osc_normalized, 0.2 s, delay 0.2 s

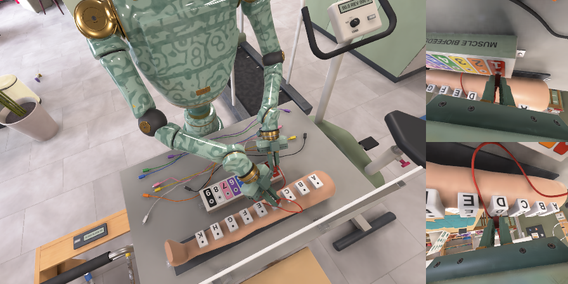R 597 53 143, 68 39 -62, -50 87 -1, 11. L 470 148 73, 70 -19 -69, 26 97 0, 11. Base. Camera 716 -163 825, -52 15 -84, 40 91 -9

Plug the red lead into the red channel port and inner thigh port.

[0.002, -0.006, -0.025, 0.000, 0.000, 0.000, 1.00, 0.002, -0.005, -0.030, 0.000, 0.000, 0.000, 1.00, 0.000, 0.000, 0.000]
